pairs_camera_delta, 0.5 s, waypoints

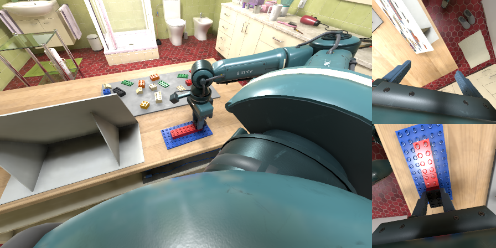R 46 -5 557, 0 65 76, -37 -70 60, 31. L -592 -7 198, 0 65 76, -46 67 -58, 110. Base. Head -48 49. Camera 463, 0 -65 -76

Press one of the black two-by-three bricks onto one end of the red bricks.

R: position x=-2 y=+3 z=+0 rotation rx=-0.5 ry=+0.0 rz=-0.1 grip=-31 | L: position x=+0 y=+0 z=+1 | base forward=+0 left=+0 turn_left=+0.0
